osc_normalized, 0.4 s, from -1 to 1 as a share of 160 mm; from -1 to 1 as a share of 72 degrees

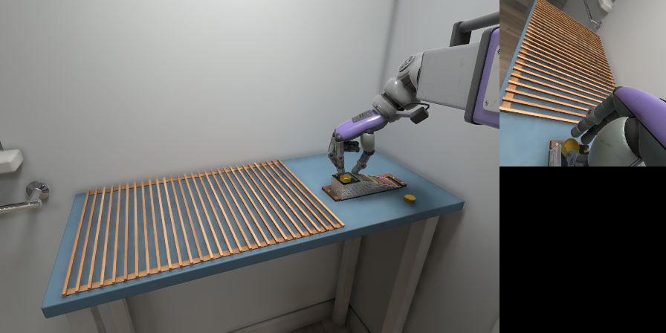R 651 -194 81, 0 0 -100, 49 87 0, 15, tips 15 32 122, 24 61 123, 6 62 123, -8 31 78, -18 32 70. Base. Camera 147 208 396, 84 -29 -45, -33 -94 -1

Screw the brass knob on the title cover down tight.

[0.008, 0.002, -0.001, -0.001, -0.001, 0.602, 0.93, 0.001, 0.041, -0.012, -0.006, -0.012, -0.004, 0.000, -0.032, -0.009, 0.000, -0.002, -0.013, 0.002, -0.004, -0.008, 0.000, 0.000, 0.000]
